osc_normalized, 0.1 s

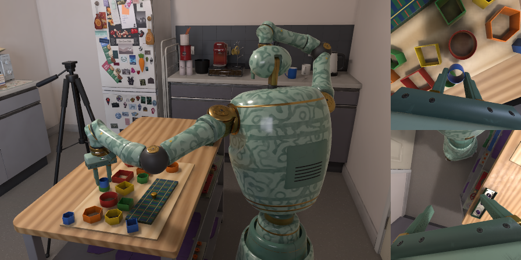R 387 -140 394, 0 0 -100, 0 100 0, 110. L 233 682 76, 0 1 -100, -18 98 1, 36. Base. Camera -890 732 695, 87 -34 -36, -37 -93 -2

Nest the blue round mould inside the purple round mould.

[0.000, 0.000, 0.000, 0.000, 0.000, 0.000, -1.00, 0.077, -0.134, 0.008, 0.000, 0.000, 0.000, 0.45, 0.000, 0.000, 0.000]
